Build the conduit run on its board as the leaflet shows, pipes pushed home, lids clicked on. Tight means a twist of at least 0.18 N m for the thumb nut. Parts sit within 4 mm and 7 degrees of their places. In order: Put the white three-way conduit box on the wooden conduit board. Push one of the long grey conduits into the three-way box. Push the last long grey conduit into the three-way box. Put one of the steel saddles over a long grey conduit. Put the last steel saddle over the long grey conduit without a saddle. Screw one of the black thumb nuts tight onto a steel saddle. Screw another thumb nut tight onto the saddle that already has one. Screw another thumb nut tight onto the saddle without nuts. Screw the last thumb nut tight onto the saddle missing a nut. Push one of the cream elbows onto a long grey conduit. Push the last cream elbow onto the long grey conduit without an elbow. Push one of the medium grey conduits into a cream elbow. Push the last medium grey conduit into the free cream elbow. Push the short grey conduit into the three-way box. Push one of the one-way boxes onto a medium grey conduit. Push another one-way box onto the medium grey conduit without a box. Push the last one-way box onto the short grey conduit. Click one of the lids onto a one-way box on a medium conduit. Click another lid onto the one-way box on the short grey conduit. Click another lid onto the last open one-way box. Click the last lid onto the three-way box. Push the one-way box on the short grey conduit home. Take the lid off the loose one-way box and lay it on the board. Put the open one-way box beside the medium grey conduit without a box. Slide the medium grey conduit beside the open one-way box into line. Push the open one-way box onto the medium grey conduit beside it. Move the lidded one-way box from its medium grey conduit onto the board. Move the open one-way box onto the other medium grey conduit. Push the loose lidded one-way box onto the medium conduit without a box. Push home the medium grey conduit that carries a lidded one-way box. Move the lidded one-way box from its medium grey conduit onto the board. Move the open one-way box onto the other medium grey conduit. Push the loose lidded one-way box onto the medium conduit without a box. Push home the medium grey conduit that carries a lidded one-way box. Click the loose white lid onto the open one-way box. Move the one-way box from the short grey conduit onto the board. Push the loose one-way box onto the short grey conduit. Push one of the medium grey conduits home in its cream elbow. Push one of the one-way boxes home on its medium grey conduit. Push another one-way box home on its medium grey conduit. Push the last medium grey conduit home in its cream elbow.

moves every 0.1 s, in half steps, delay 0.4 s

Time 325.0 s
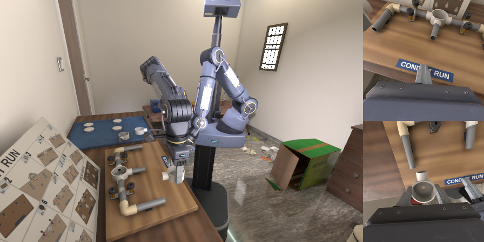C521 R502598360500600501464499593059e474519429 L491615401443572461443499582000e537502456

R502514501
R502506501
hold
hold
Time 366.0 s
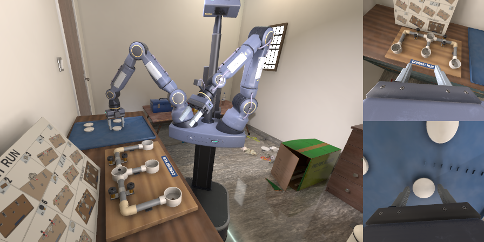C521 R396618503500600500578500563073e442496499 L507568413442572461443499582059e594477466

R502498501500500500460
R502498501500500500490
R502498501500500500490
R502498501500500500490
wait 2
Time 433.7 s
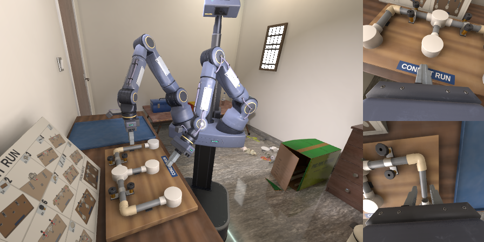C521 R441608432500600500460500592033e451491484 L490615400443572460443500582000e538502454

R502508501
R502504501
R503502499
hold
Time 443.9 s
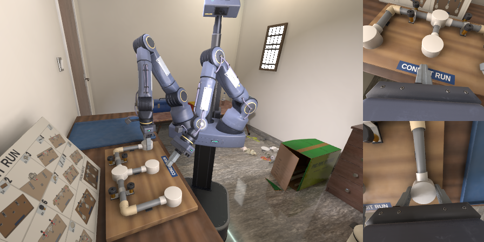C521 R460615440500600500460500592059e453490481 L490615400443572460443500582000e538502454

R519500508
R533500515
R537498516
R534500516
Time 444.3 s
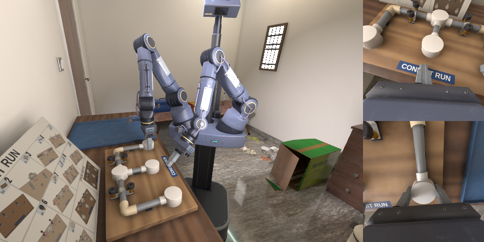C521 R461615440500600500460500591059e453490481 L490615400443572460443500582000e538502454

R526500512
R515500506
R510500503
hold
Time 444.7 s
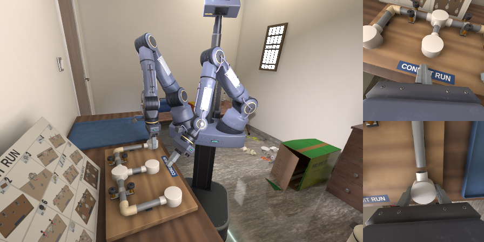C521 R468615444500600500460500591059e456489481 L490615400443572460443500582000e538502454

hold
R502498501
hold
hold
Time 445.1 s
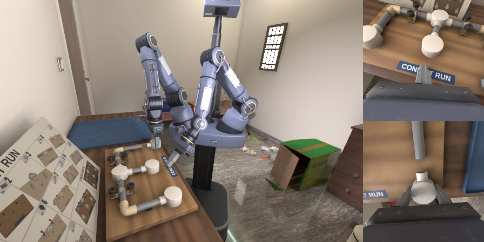C521 R470615444500600500460500591059e456489481 L490615400443572460443500582000e538502454

R503500499500500500510
R503500499500500500508
hold
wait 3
R502494501
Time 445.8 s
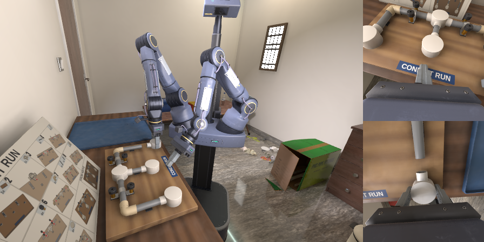C521 R470615444500600500460500592059e456489481 L490615400443572460443500582000e538502454

R502472501
R498448499
R484432491
R467432485
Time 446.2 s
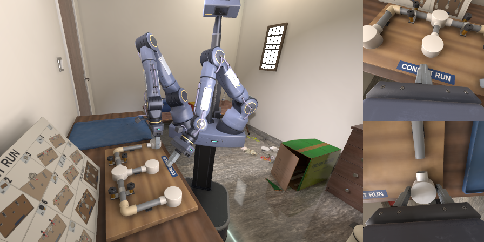C521 R470614445500600501460500592067e456488481 L490615400443572460443499582000e538502454

R445444472
R423460463500500500466
R413470459
R419476461
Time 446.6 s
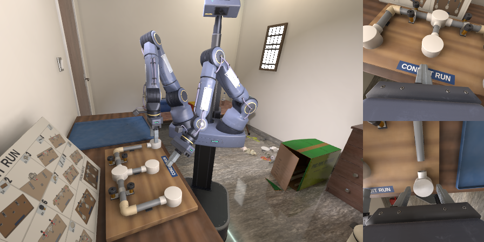C521 R466602443500600500460500591067e461484494 L490615400443572460443500582000e538502454

R431490467499500502500
R452510476
R473532487
R491546495
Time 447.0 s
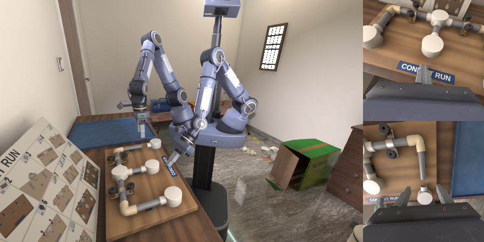C521 R447594434501600500460500591059e459485493 L490615400443572460443500582000e538502454

R501538498
R502524501
R502512501
hold
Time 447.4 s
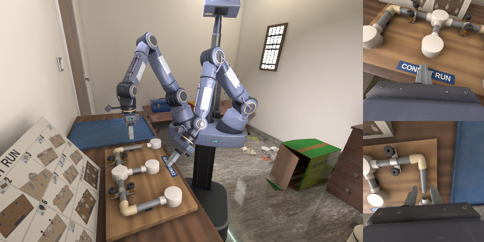C521 R441601432500600500460500591033e454488487 L490615400443572460443500582000e538502454

R503500499
hold
R502500501
R502500501
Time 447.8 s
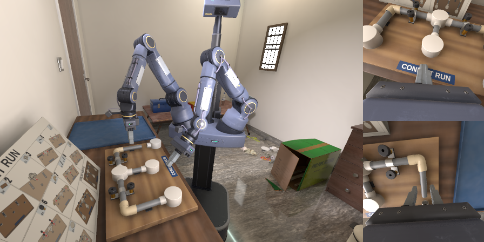C521 R441604432500600500460500592033e453490485 L490615400443572460443500582000e538502454

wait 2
R504518502500502500500
R504538502
R502542501500502500500
R502534501
R502524501
R504514500
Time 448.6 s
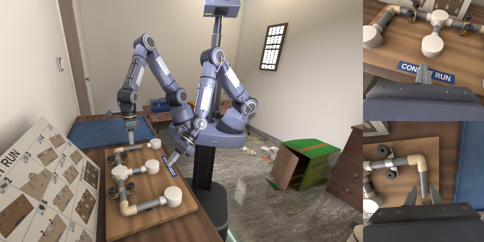C521 R441608432500600500460500592033e451491483 L490615400443572460443500582000e538502454

R503506499
R502502501
hold
R502500501500500500467
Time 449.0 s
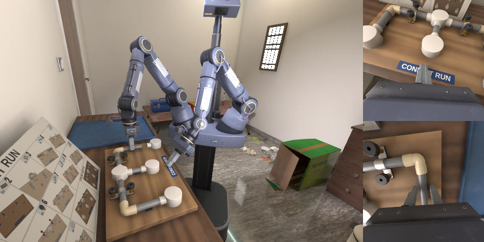C521 R441614432500600500461500592033e449494479 L490615400443572460443499582000e538502454

hold
hold
hold
hold
hold
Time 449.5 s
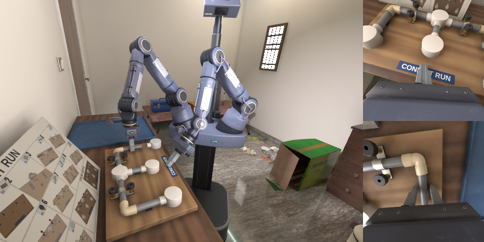C521 R441615432500600500461500592031e449494479 L490615400443572460443500582000e538502454

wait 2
R507498504
R513498505
R515498506
R514500508
R513500509
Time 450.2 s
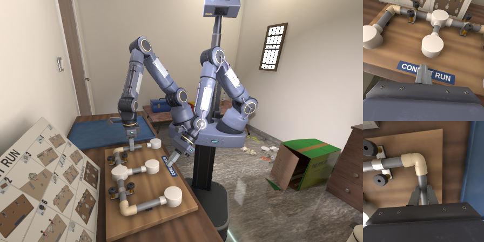C521 R442615432500600500461500592019e449494479 L490615400443572460443500582000e538502454

R511500508
hold
hold
R506500506503500499500
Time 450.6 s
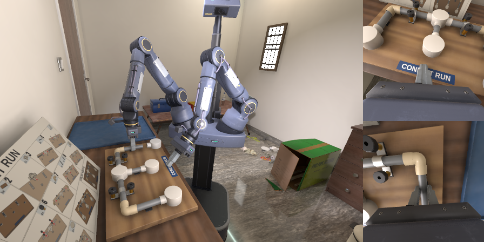C521 R443615432500600499461501592019e450493479 L490615400443572461443499582000e538502454

R504500505
R503500504503500499500
hold
hold
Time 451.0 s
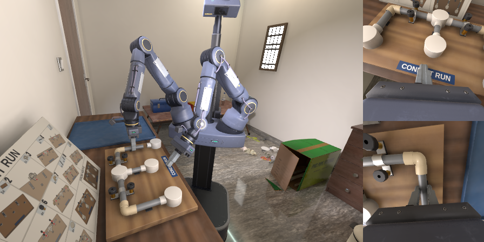C521 R443615432499600499460501592019e450493479 L490615400443572461443499582000e538502454

R502500501500500500500
R502498501500500500510
R503498499500500500507
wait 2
R502494501
R504468502
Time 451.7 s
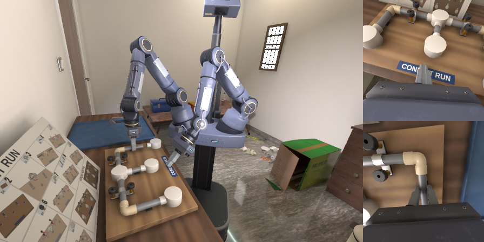C521 R443615432499600499460500591019e449493479 L490615400443572460443499582000e538502454

R507442504500500500540
R527430513500500500540
R551430523500500500540
R577444535500500500540
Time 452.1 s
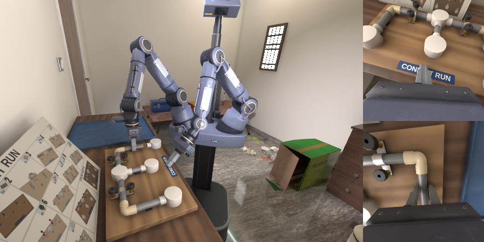C521 R443613433499600500460500592026e451492481 L490615400443572460443499582000e538502454

R589464541503500499537
R591476542
R578488536
R553518524
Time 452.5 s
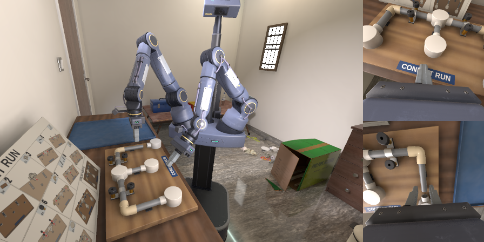C521 R453598437499600499460501592050e460485493 L490615400443572460443500582000e538502454

R528544511
R512546504
R504532500
R503518499
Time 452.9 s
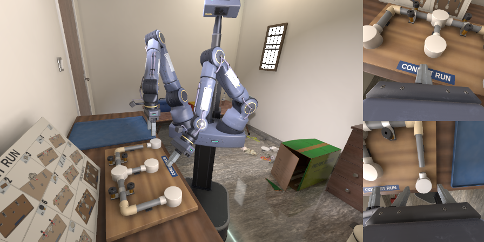C521 R469595444499600500460500591073e464482499 L490615400442572460443500582000e538502454

R502508501
R502504501
hold
hold
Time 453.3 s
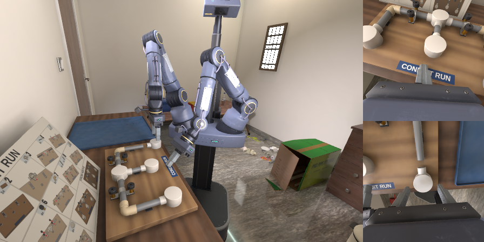C521 R471604445500600500460500592073e461484492 L490615400443572460443500582000e538502454

hold
R501518498
R499538497
R499544497
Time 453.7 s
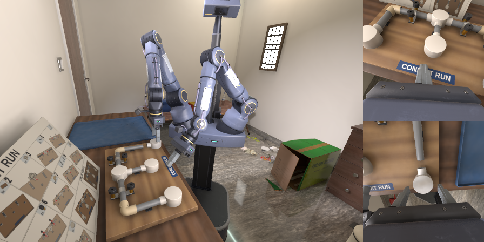C521 R471604445500600500460500592073e461484492 L490615400443572460443500582000e538502454

R500536500
R502524501
R502512501
R503506499
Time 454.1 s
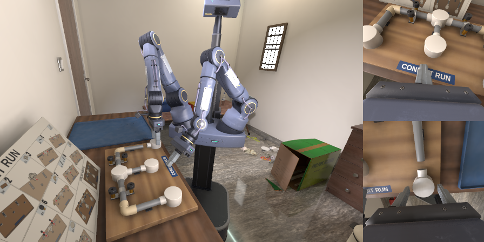C521 R470612444500600500460500592073e458487485 L490615400443572460443500582000e538502454

R503504499
hold
hold
R500498500500500500460
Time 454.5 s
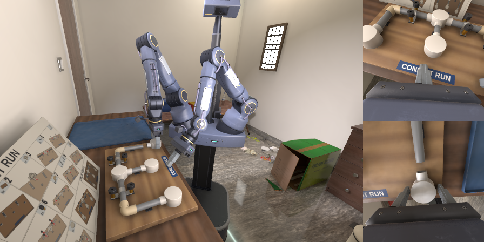C521 R470615444500600500460500591073e456488481 L490615400443572460443500582000e538502454

R500498500500500500460
R502500501500500500460
hold
hold
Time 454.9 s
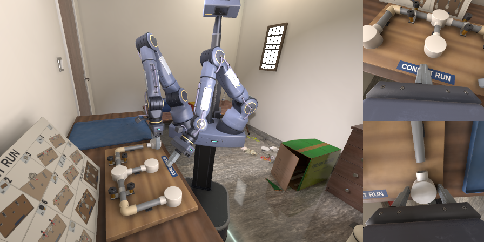C521 R470615444500600500460500591073e456489481 L490615400443572460443500582000e538502454

R503498499500500500460
R503498499500500500490
R500500500500500500490
R500500500500500500490
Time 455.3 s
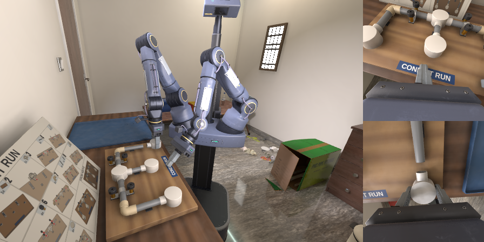C521 R470615444500600500460500591059e456489481 L490615400443572460443500582000e538502454

hold
hold
hold
hold
R503474499
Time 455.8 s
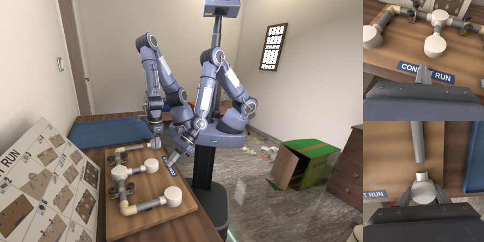C521 R470615444500600500460500591059e456489481 L490615400443572460443500582000e538502454

R503450499
R502434501
R502426501
R503424499
R503430499
R502448501
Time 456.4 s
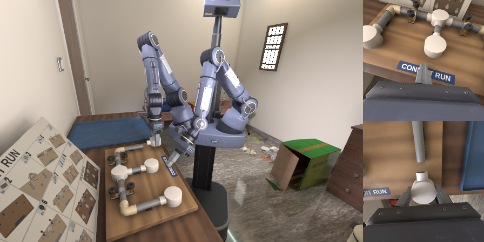C521 R470606444500600500460500591059e460485490 L490615400443572460443500582000e538502454

R501466498
R501482498
R503490499
hold
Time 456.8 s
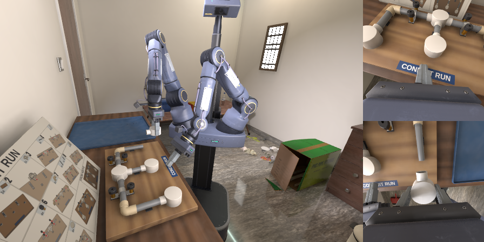C521 R470592444500600500460500591059e466482503 L490615400443572460443500582000e538502454

R500498500
hold
hold
hold
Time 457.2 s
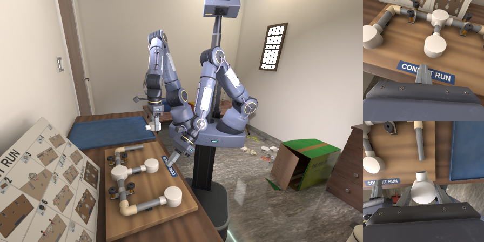C521 R470589444500600500460500591059e467481505 L490615400443572460443500582000e538502454

R501522498
R497546496
R494562494
R493568496
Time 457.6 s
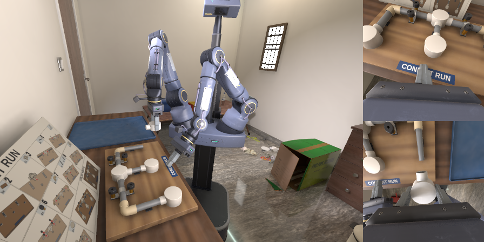C521 R470589444500600500460500591059e467481505 L490615400443572460443500582000e538502454

R495560497
R495546497
R496530498
R500518500
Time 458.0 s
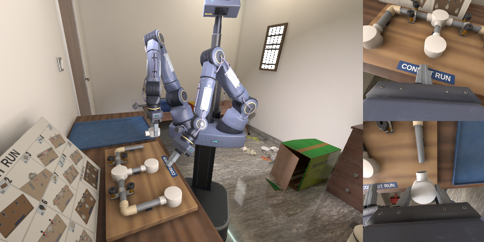C521 R468603444500600501460500591059e461484494 L490615400443572460443500582000e538502454

R502508501
R502504501
R501500498
hold
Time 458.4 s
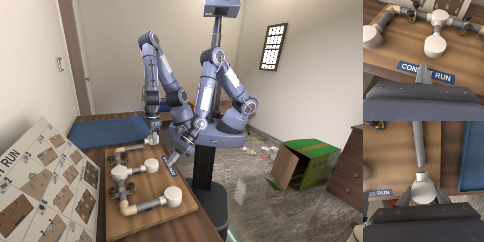C521 R467609443500600500460500591059e458486487 L490615400443572460443500582000e538502454

hold
hold
R503514499
R501528498
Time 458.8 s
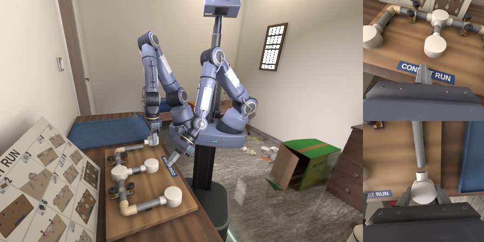C521 R467609443500600500460500591059e457487486 L490615400443572460443500582000e538502454

R495526497
R491516495
R491506495
R489500494
R489498494
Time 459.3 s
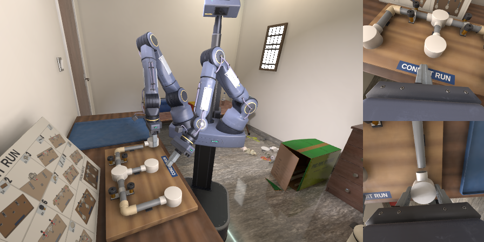C521 R467613443500600500459500591059e455489482 L490615400443572460443500582000e538502454

R491498495
R495500497
hold
hold
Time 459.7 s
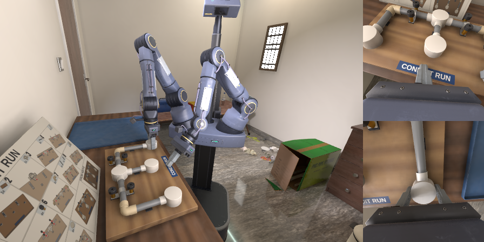C521 R464615442500600500460500592059e454490481 L490615400443572460443500582000e538502454

hold
R508498502
R513498505
R517498507
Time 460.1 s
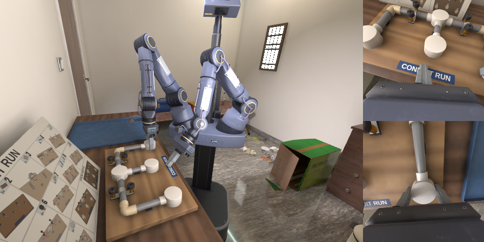C521 R463615441500600500460500591059e454490481 L490615400443572460443500582000e538502454

R515498506
R512500504
hold
hold
R502498501
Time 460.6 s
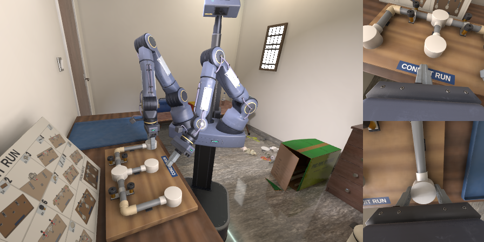C521 R465615442500600500460500591059e455489481 L490615400443572460443500582000e538502454

hold
hold
R503500499500500500510
R503500499500500500508
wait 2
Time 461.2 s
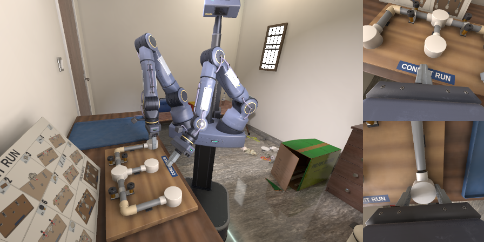C521 R466615443500600500460500591059e455489481 L490615400443572460443500582000e538502454

R502494501
R502470501
R502444496499500502506
R504434480
R507436458
